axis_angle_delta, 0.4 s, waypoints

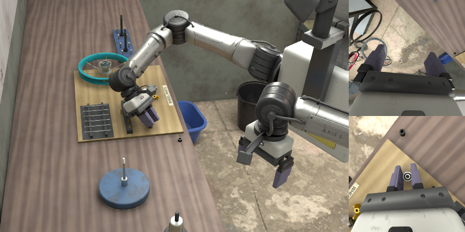R 391 -407 892, -24 64 -73, 93 36 0, 20. L 500 136 1140, 0 0 -100, 0 -100 0, 94. Base. Camera 1157 561 1830, -54 -60 -60, -77 64 5

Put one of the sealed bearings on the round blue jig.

right position: 10.3 6.6 6.0; gripper: 0.0
left position: 0.0 0.0 0.0
